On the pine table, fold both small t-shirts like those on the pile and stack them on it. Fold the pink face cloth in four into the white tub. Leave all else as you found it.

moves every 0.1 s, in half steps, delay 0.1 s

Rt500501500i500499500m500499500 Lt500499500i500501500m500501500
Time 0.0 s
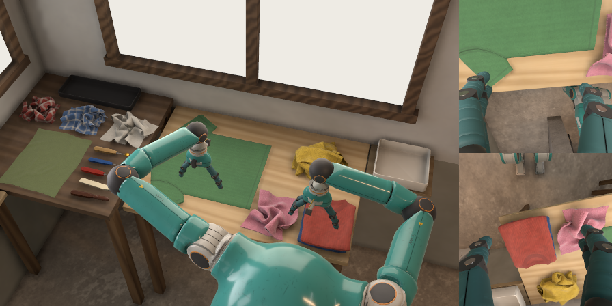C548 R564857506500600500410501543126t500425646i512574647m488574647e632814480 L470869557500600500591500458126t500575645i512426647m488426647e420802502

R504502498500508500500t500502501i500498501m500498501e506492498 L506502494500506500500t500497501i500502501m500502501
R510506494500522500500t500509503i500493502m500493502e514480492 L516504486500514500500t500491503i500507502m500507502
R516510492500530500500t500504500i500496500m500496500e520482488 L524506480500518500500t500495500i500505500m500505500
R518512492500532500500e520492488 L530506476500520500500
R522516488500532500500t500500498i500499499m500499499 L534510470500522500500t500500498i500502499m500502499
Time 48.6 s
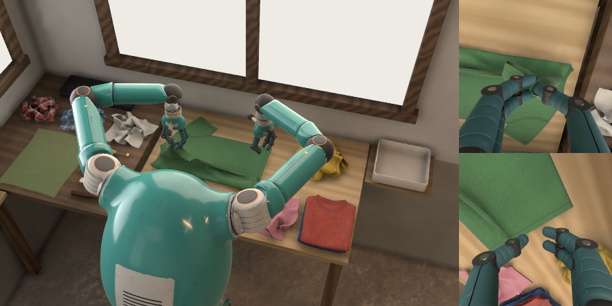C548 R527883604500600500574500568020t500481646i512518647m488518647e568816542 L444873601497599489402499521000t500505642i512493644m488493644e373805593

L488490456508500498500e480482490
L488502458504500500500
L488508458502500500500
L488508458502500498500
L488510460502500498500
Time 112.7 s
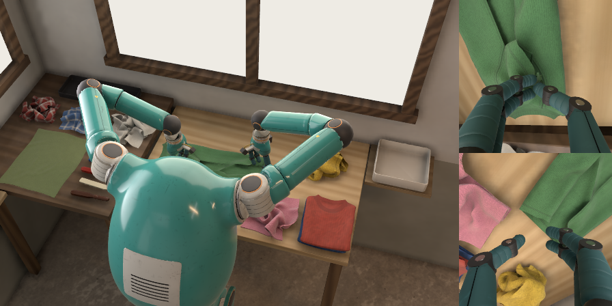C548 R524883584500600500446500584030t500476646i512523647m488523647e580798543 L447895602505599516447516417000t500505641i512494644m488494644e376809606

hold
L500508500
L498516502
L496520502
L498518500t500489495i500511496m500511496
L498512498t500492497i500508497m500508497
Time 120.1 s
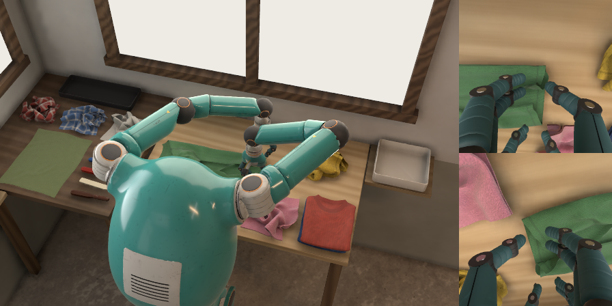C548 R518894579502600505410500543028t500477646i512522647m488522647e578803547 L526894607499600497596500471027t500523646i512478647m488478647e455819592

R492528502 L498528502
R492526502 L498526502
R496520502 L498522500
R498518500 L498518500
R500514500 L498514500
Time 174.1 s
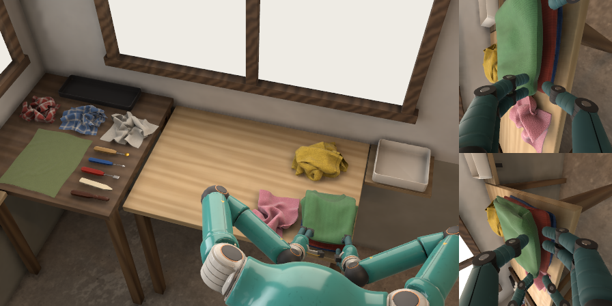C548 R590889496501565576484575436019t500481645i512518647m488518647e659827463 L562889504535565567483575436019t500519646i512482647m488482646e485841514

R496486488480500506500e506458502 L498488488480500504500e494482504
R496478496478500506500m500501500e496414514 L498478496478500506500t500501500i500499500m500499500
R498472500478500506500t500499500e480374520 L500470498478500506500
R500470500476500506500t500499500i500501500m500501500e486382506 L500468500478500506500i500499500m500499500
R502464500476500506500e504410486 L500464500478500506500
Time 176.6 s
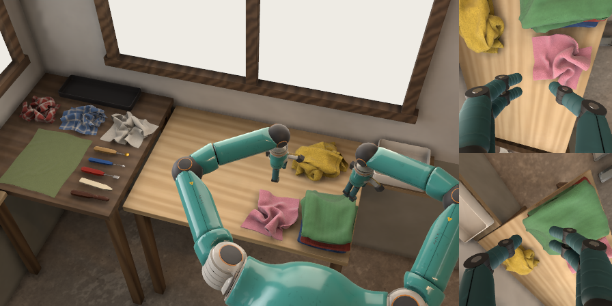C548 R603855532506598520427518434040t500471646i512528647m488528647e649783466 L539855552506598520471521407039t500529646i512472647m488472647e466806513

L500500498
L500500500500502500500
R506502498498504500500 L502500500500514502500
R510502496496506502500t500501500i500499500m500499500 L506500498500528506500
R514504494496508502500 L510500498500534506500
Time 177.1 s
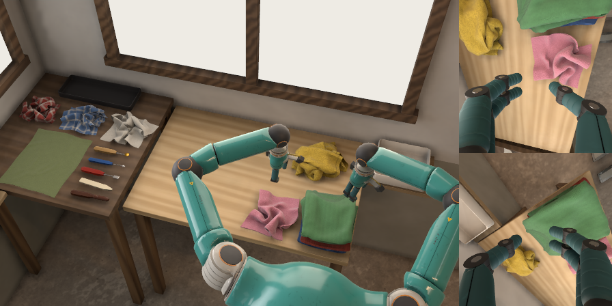C548 R604856531506598518426517435040t500471646i512528647m488528647e649784466 L539855552506598519461520410039t500529646i512472647m488472647e466806514

R516502494496508502500 L512500498498536506500
R520504492496508502500i500499500 L512500496498536506500
R522504492496508502500t500501500m500498500 L512500496500536506500
R522504490496508502500m500499500 L512500496500536506500
R524504488496508502500i500499500 L514500496498536508500
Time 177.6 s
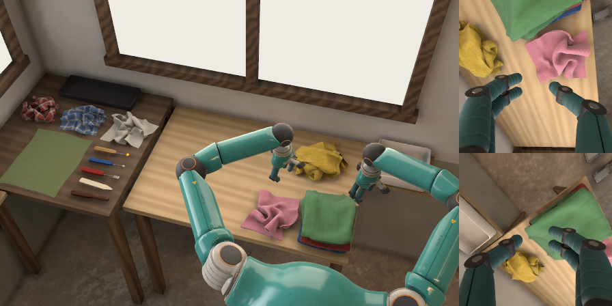C548 R609856529505599515421513440038t500472646i512527647m488527647e652785464 L542855551507598517435517426039t500529646i512472647m488472647e468807514

R524504488496506502500 L516500496498536508500
R526506488496506502500t500501500m500498500 L516500496498534506500
R526506488496508502500i500499500m500499500 L516500494500534506500
R526504488496508502500 L518500494500536506500
R528504488496508502500i500499500e514498486 L518500496498536506500e518494504
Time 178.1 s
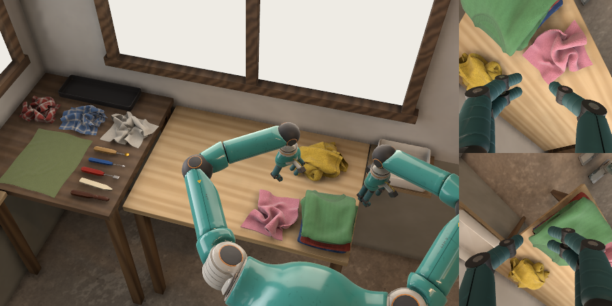C548 R615858526504599511417510445035t500473646i512526647m488525647e656786461 L546855549505599514413511452039t500529646i512472647m488472647e473807516

R528506488496508502500t500501500m500499500e514498486 L518500496498536506500
R528504490496508502500i500499500e512498488 L518500494500536506500
R526506488494508502500 L518500494500534506500
R524504488494508502500t500501500i500499500 L518500496498534506500
R526504490496508502500m500499500 L518500496498536506500
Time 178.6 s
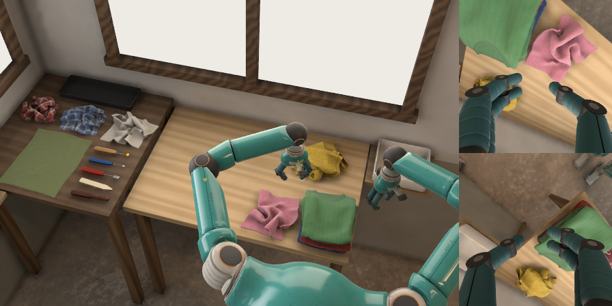C548 R623859523503600506413506451034t500474646i512525647m488525647e660786458 L551855548504599511402506483039t500529646i512472647m488472647e478806517

R524504490496506502500i500499500 L522502494498536504500
R522504490496506502500 L524502494498536504500t500499500i500501500m500501500
R518502492496508502500t500501500i500499500 L526502492498536502500
R516504494496508502500m500499500 L528504492498536502500t500498500
R514504494496508502500i500499500 L530506492498536502500t500499500m500501500
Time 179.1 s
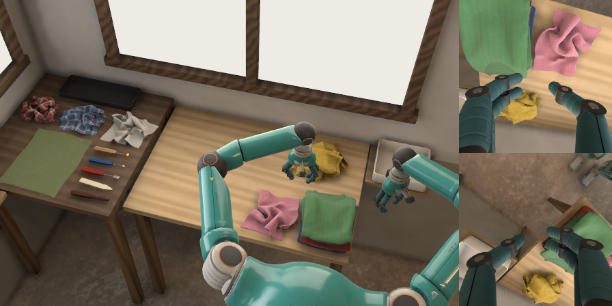C548 R629860520501600502409502458031t500475645i512524647m488524647e664787455 L558856546504600507402502520038t500528646i512473647m488473647e486807518

R512502494496508502500 L530506492498536502500t500498500i500502500
L532506492500536502500t500499500i500501500m500501500
R502500500 L534506492500534502500t500498500i500502500e532496502
L534506490498534504500t500500499i500501500m500501500
L532506490498536504500t500499500m500502500
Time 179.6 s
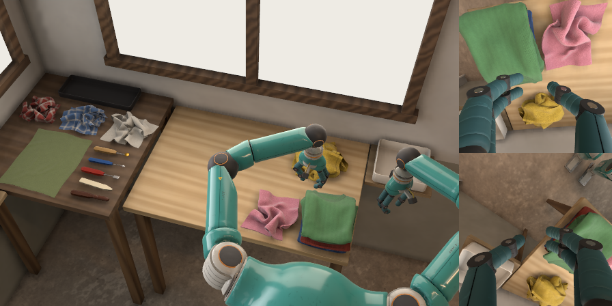C548 R630860519500600500408500461030t500476645i512523647m488523647e664788454 L566858544503600505412500548035t500526646i512475647m488474647e492808519

L530506492498536502500m500501500
L530506492498536502500i500501500
L530506492498536502500m500501500
L528506494498536502500t500499500
L524506494498536502500i500501500
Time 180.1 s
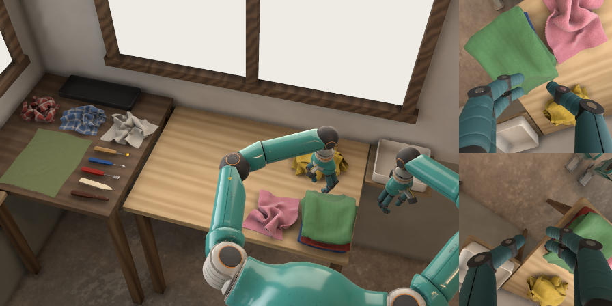C548 R630860519500600500408500461030t500476645i512523647m488523647e664788454 L574859542502600502433499575033t500525646i512476647m488475647e501808519

L522504494498536502500t500499500
L518504496498536502500i500501500m500501500
L516504496498532502500
L508502498498520502500
hold
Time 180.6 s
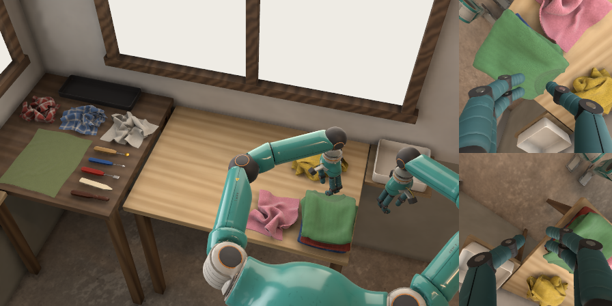C548 R630860519500600500408500461030t500476645i512523647m488523647e664788454 L579860540500600500460500592031t500524646i512477647m488476647e508809518

hold
hold
B503503500
B508508500
B514513500
R498502504 L498502504500500500500 B519518500
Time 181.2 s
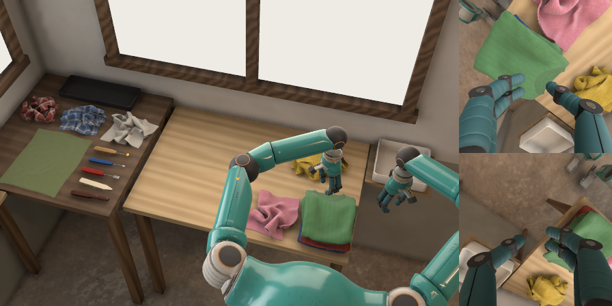C548 R630860520500600501408500461030t500476645i512523647m488523647e663788456 L579860541500600500461500592030t500524646i512477647m488477647e507809519

B524523500
B528527500
B532531500
B535534500
B537535499
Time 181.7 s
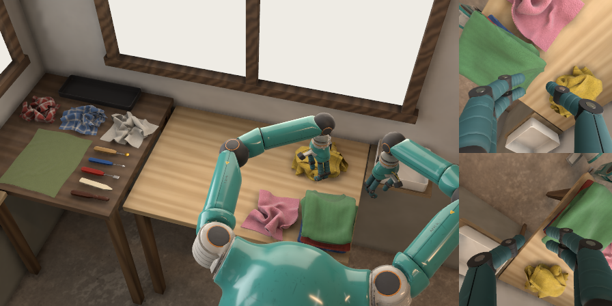C548 R620860540500600500408500461030t500476645i512523647m488523647e653788477 L569860560500600500461500592030t500524646i512477647m488477647e497809541

B538536499
L500500500 B538537500
B537536500
B536535500
B534533500
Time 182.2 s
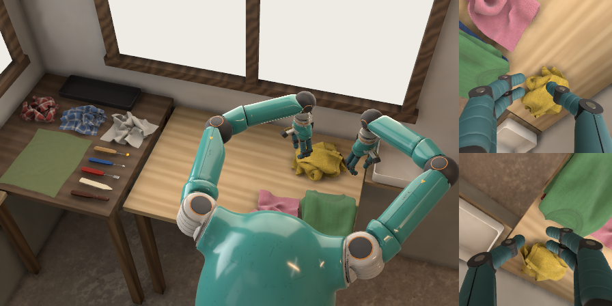C548 R608860565500600500408500461030t500476645i512523647m488523647e640788502 L556860586500600500461500592030t500524646i512477647m488477647e484809566

B531530500
B527526500
B523522500
B518517500
B513512499
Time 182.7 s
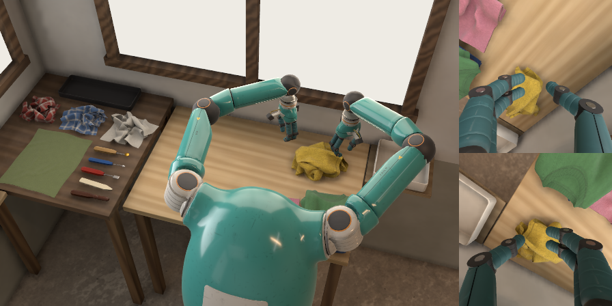C548 R599860583500600500408500461030t500476645i512523647m488523647e633788517 L548860604500600500461500592030t500524646i512477647m488477647e477809581

B507506499
hold
hold
hold
hold
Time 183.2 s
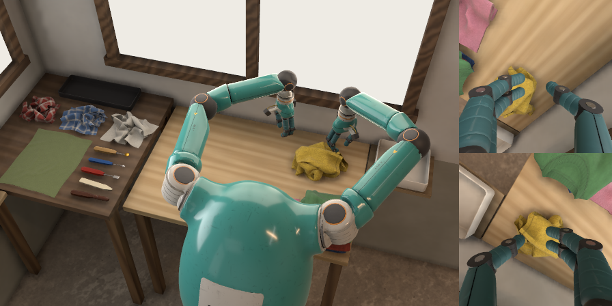C548 R597860587500600500408500461030t500476645i512523647m488523647e631788521 L546860608500600500461500592030t500524646i512477647m488477647e475809586

hold
R498502504502492500500 L498504502502510498500
R496504506504484500500t500501500i500499500m500499500 L498506504506520496500t500499500i500501500m500501500
R494506508506480498500 L496510508506524494500
R492506510506480498500 L496514510506524494500
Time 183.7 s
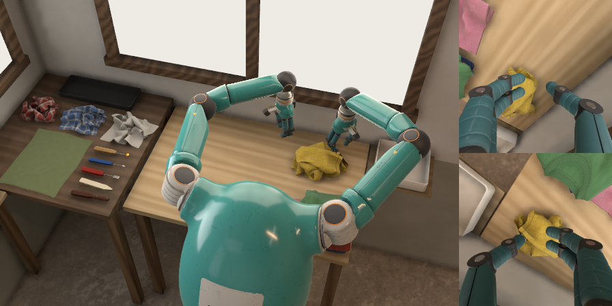C548 R597861588500600502411501455030t500476645i512523647m488523647e631788522 L546861608502600503470498595030t500524646i512477647m488477646e472810586

R492506512504480498500 L494516510506524494500
R492508514504480498500 L494516512506524494500
R492508514506480500500 L494518512506524496500
R490508514506482500500t500501500m500499500 L494518512506522496500t500499500i500501500m500501500
R490508514506482498500 L494516512506522494500
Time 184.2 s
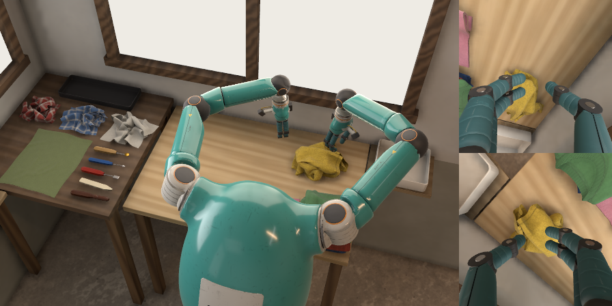C548 R595863591501600507420505440028t500477645i512522647m488522647e630790523 L545865611507600506490494599029t500523646i512478647m488477646e468813587

R490510514506480498500 L494516512506524494500
R492508512504480500500 L494516512506524494500
R494506512504482500500 L494514510506524494500m500501500
R494506510506482498500i500499500e498500502 L496512508506524494500
R496504508506482498500e500496498 L496510506506522496500
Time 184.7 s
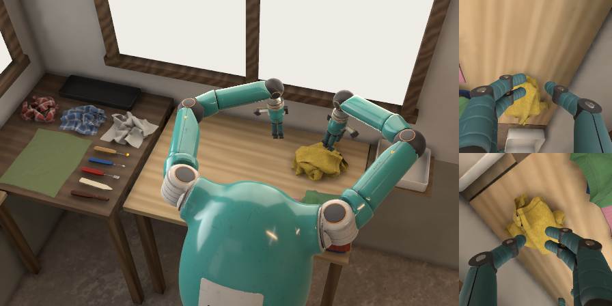C548 R592865595500599512433509426027t500477645i512522647m488521647e629792525 L543870614515598510513488598027t500522646i512478647m488479646e462817587

R498502504504488500500 L498504504504514498500
hold
hold
hold
hold
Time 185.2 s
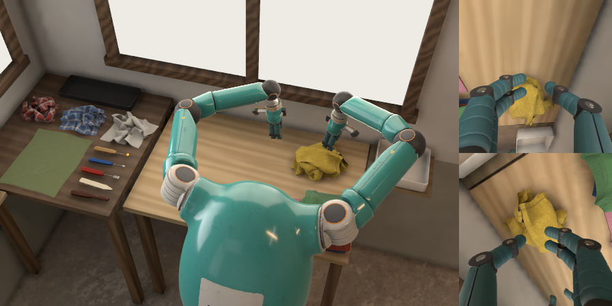C548 R592866595499599514438511422027t500477645i512521646m488521647e629792525 L543870615517598511521486597026t500522646i512478647m488479646e461817587

hold
hold
R500500498
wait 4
B500498500
B500496500
R502500500 B500495500
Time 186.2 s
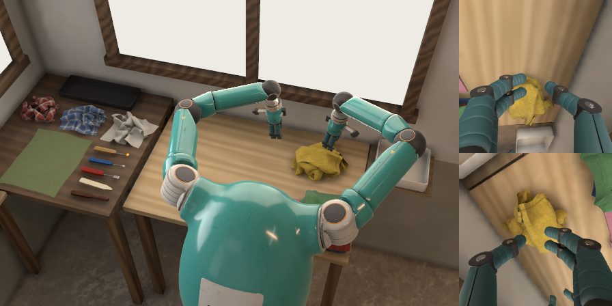C548 R592866595499599514438511422027t500477645i512521646m488521647e630792524 L543870615518598511521486597026t500522646i512478647m488479646e461817587

B500494500
B501493500
B501492500
B501491500
B501490501
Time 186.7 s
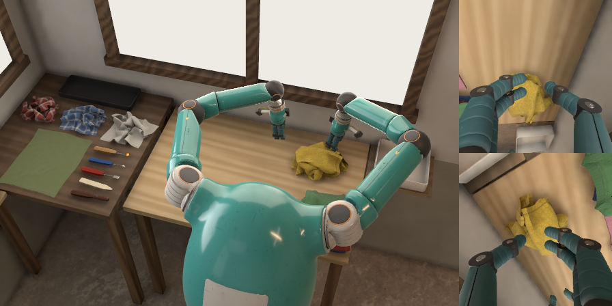C548 R595865594499599514438511422027t500477645i512521646m488521647e633792524 L546870614518598511521486597026t500522646i512478647m488479646e465817586

B501490501
B501490500
B500490500
B500490500
B501491500
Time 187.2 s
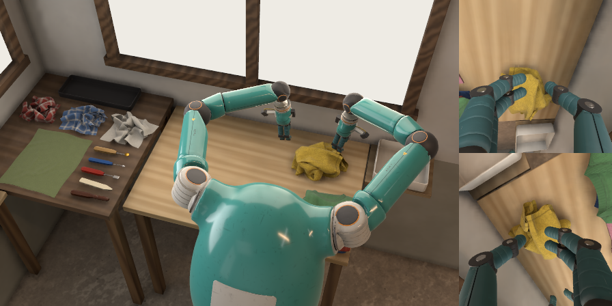C548 R601866593499599514438511422027t500477645i512521646m488521647e638792523 L552871613517598511521486597026t500522646i512478647m488479646e470817585

B501492500
B501493501
B501494501
B500495500
B500497500
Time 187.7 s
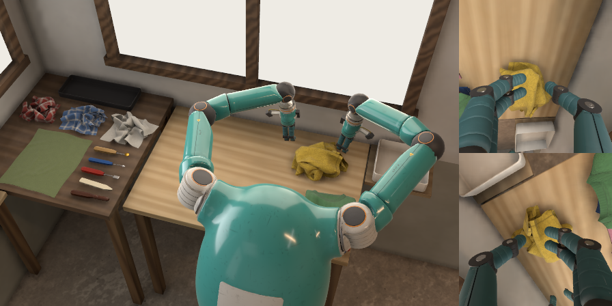C548 R605866593499599514439511422027t500477645i512521646m488521647e642792522 L555870612517598511521486597026t500522646i512478647m488479646e474817584

hold
hold
hold
hold
hold
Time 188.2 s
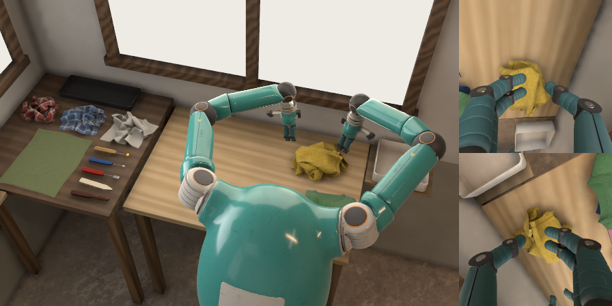C548 R605866593499599514439511422027t500477645i512521646m488521647e643792522 L556871612517598511521486597026t500522646i512478647m488479646e474817583

hold
hold
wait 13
L510502490506502498500m500499500
L520506480510506494500t500501500i500499500
L530510470512508492500
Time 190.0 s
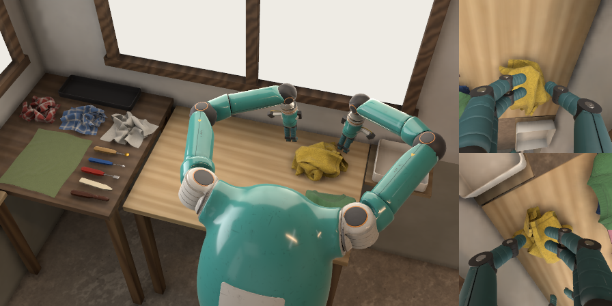C548 R605866592499599514439511422027t500477645i512521646m488521647e643792522 L558871611519597513522483596027t500522646i512478647m488479646e474817583

L534510466512508494500m500499500
L540512462512506494500t500501500m500499500
L544512460514506494500t500501500i500499500m500498500
L546514458514506492500
L546514458512508492500t500501500i500499500
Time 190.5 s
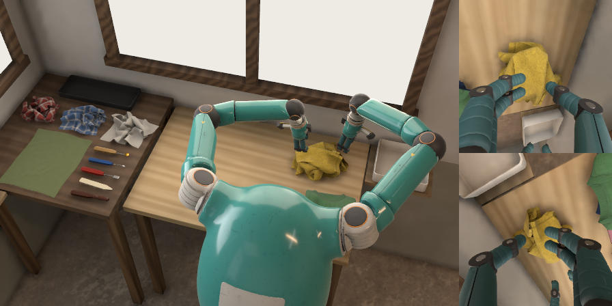C548 R605866592499599514439511422027t500477645i512521646m488521647e643792522 L568874601526594523527470591030t500524646i512477647m488477646e477820583

L544516462512508494500i500499500
L544518464512508494500t500502500i500498500m500499500
L548526466516508496500t500501500
L548534470520508498500t500502500m500498500
L548540474520508500500t500501500
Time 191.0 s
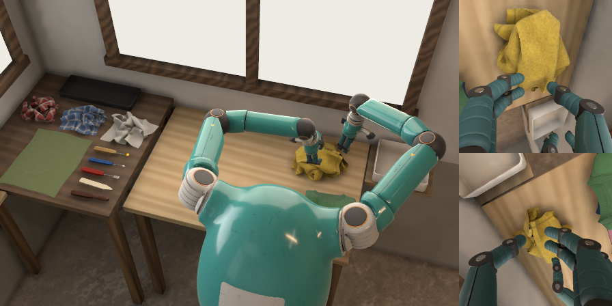C548 R605866592499599514439511422027t500477645i512521646m488521647e643792522 L582880591533588535532455583033t500526646i512475647m488476647e488825581

L548544474520508500500t500501500i500499500
L542544476522508500500
L534542482520508500500
L522540490512504500500
L510536498504502500500
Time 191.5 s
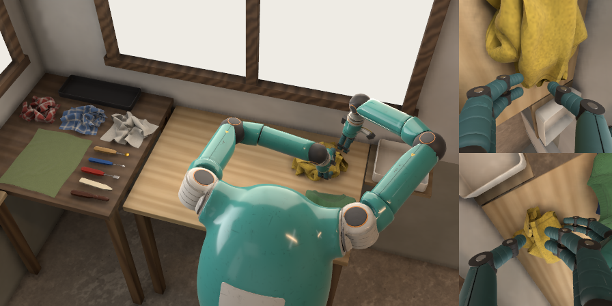C548 R605865592499599514439511422027t500477645i512521646m488521647e643792522 L592890585535581546538443573035t500527646i512474647m488474647e498830578

L504532502
L504532502
L504528502
L506522502
L506514508
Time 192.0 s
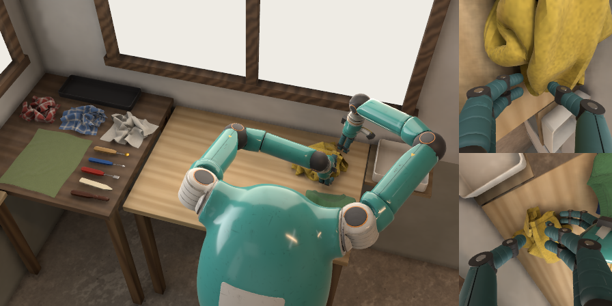C548 R605866592499599514439511422027t500477645i512521646m488521647e643792522 L593898586536581546538442572035t500527646i512474647m488474647e501835576

L508508512
L510504514
L510502512
L506500508
hold
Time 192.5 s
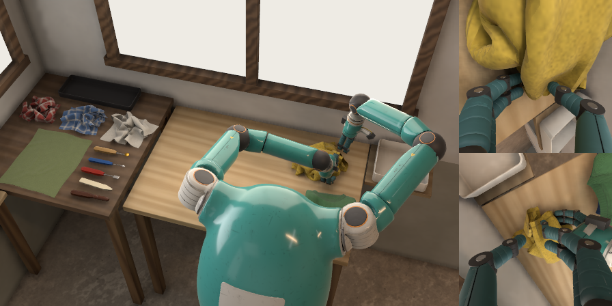C548 R605866592499599514439511422027t500477645i512521646m488521647e643792522 L596900589536581546538442572035t500527646i512474647m488474647e502836575

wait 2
Lt500497499i500503499m500502500
Lt500493498i500506499m500505499
L500502502t500489497i500508498m500507498
Lt500490497i500507498m500507498
Lt500488496i500510497m500510497
L502500500i500508498m500508498
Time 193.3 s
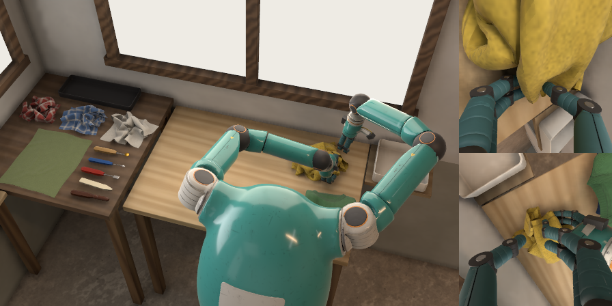C548 R605866592499599514439511422027t500477645i512521646m488521647e643792522 L596900589536581546538442572019t500517643i512481645m488480645e503836575

Lt500488496i500511497m500511497
hold
Lt500490497i500509498m500509498
Lt500490496i500509497
Lt500488495i500511497m500511497
L502500502t500486494i500512496m500512496
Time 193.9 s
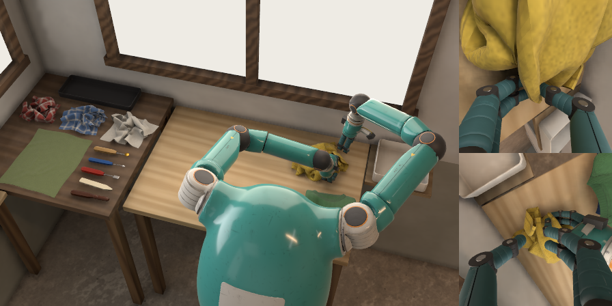C548 R605866592499599514439511422027t500477645i512521646m488521647e643792522 L596900589536581546538442572003t500509642i512489644m488488644e503836575

Lt500485493i500513495m500513495
L500500500i500513495m500513495
Lt500484492i500514494m500514494
hold
L500500500
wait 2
R502502500500514502500 L494490500
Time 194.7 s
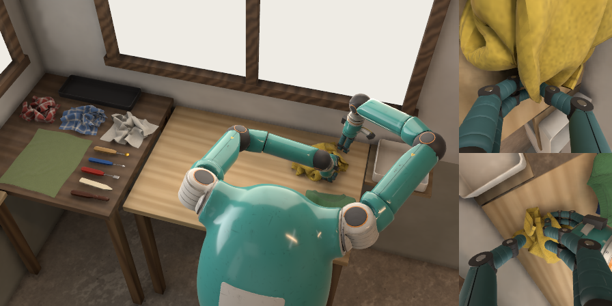C548 R605866592499599514439511422027t500477645i512521646m488521647e643792522 L596900589536581546538442572003t500509643i512489645m488489645e503836575

R504504500498530504500 L486478500
R506506500498536504500 L478468502
R506508500498536504500 L474464500
R506510502498536504500 L474460500
R508510502498536504500 L472460502
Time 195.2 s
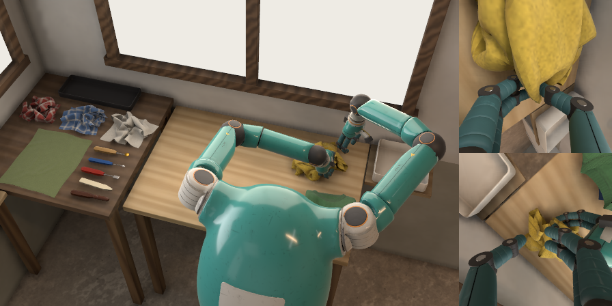C548 R607867592500599513419507441027t500477645i512521646m488521647e643792522 L591893589536581546538442572003t500509643i512489645m488489645e499833577

R508510502500536504500t500501500i500499500e500500500 L468462504494498496500
R508510500500534504500e498494500 L464462506490498490500
R508510500498534504500 L462462506488498488500
R510512502498536504500 L460462506486498488500
R512514502498536504500 L460464508486498488500
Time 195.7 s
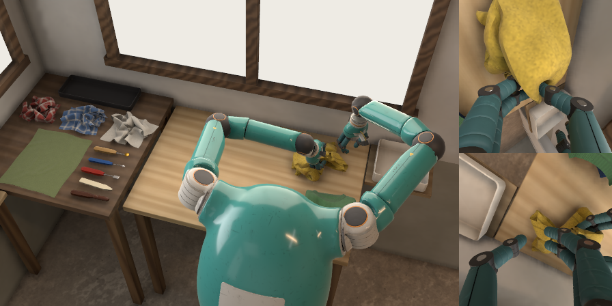C548 R609870593500599511403503474025t500478645i512521646m488521647e643793522 L581882591542582540532446578002t500509643i512489645m488489645e483827582

R512512502500534504500 L460462508486498488500
R510512500500534504500 L462464508486498488500
R510512500498536504500m500499500 L464466508486498488500e442480502
R510512502498536504500 L468466508488498490500
R508512502498536504500 L472464510490498492500
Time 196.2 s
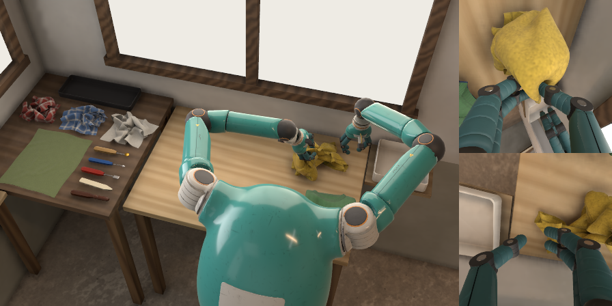C548 R612873593500599510400500504025t500478645i512520646m488521647e643794523 L572873593549581532525452584002t500509643i512489645m488489645e470824583

R508510500498534504500 L474468508492498492500
R508510500500534504500e498498502 L476466508492498492500
R508508500500536504500 L476468508492496494500
R506506502498536504500 L478470508492498494500
R506508500498536504500 L480476506490498494500
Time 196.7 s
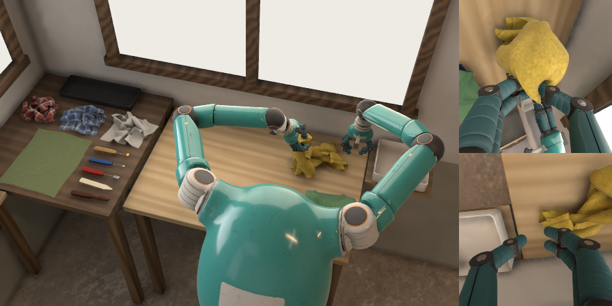C548 R614876593500600510407496536025t500478645i512520646m488520647e643794523 L565864595554580527520457588002t500508643i512489645m488489645e459819582

R506506500498532504500 L484480506492498494500
R504502500500520502500 L492490502496498496500
L498496500
R500500500
hold
hold
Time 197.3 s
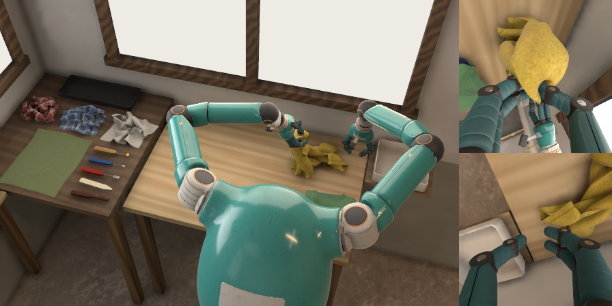C548 R615877593500600509416495553025t500478645i512520646m488520647e643795523 L563860596557579524517460590002t500508642i512489645m488489645e455818581

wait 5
L492494502498500498500
L484486504498502496500
L478480508498502494500
L474476508
L470472510498500496500
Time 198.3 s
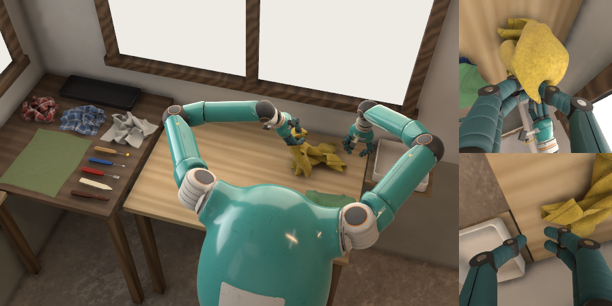C548 R615877593500600509415495553025t500478645i512520646m488520647e643795523 L560858597559578523517461590002t500508642i512489645m488489645e451817580

L468470508498502496500
L470472508498502496500
L472474508498502496500
L476478508498500494500
L482482506
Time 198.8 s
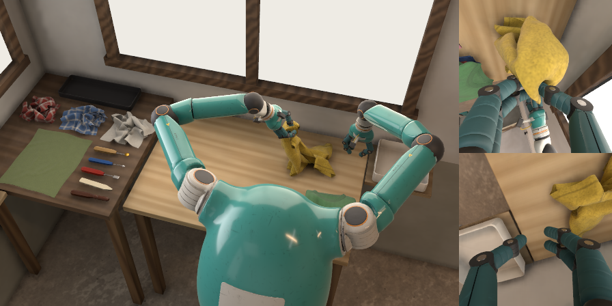C548 R615877593500600509415495553025t500478645i512520646m488520647e643795523 L552850599562576521517462591002t500508642i512489645m488489645e442813577

L490490504500500498500
hold
L500500500
hold
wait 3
R496502484500496502500
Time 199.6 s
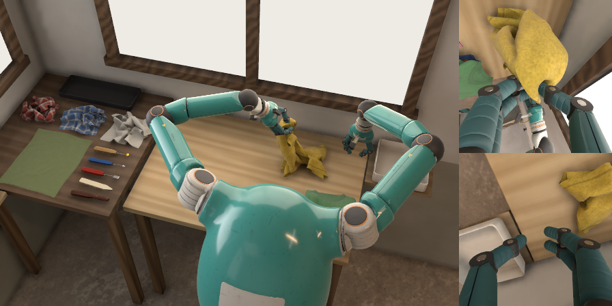C548 R615877593500600509415495553025t500478645i512520646m488520647e643795523 L550848600564574521516462591002t500508642i512489645m488489645e439813575

R492502466500490502500
R490502452500488502500e522488472
R488502444500488502500e524484466 L500500500
R486504440500488504500e524490466
R486502442500488504500e524490464
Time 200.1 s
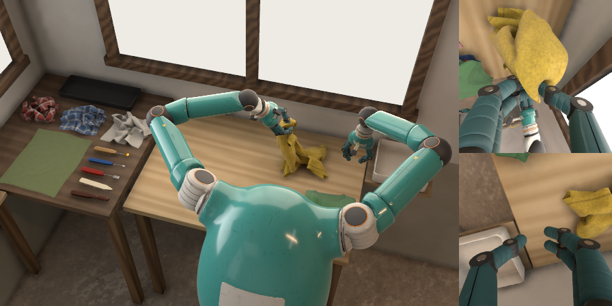C548 R612877584498600509412494546025t500478645i512520646m488520647e648793517 L550848600564574520516462591002t500508642i512489645m488489645e439813575

R488504450500488502500
R490504460500490502500
R494500478500494502500
hold
hold
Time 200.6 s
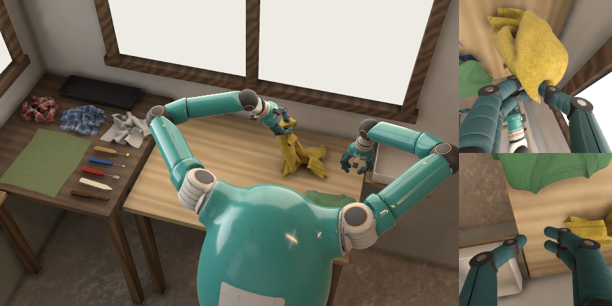C548 R610878572494599509408491538025t500478645i512520646m488520647e652792510 L550848600564574521516462591002t500508642i512489645m488489645e439813575

hold
hold
hold
R498500502
hold
hold
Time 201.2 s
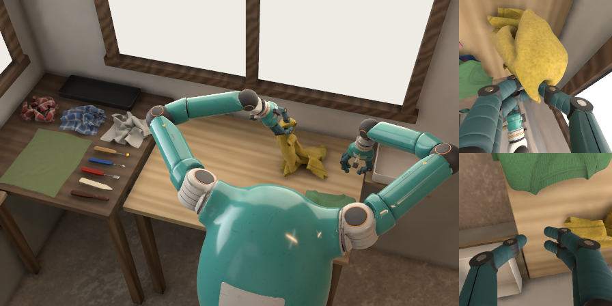C548 R609878572494599509408491538025t500478645i512520646m488520647e652792510 L550848600564574521516462591002t500508642i512489645m488489645e439813575

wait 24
L500498500
L500486500504500496500
L498472502506500492500
L496460502508498490500
L496452504508498490500
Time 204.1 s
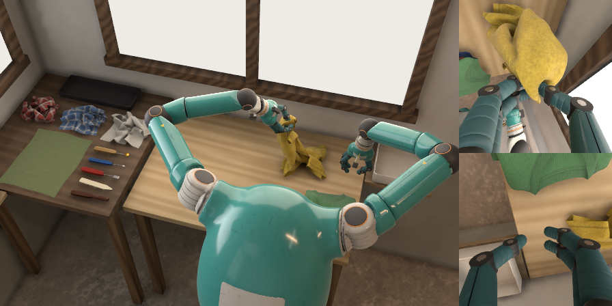C548 R609878572494599509408491538025t500478645i512520646m488520647e652792510 L549844600566571523514458590002t500508643i512489645m488489645e438812575

L498444504508498490500
L498438504508498490500
L498432504508498490500e490472492
L498428504508498490500
L498426506508498490500
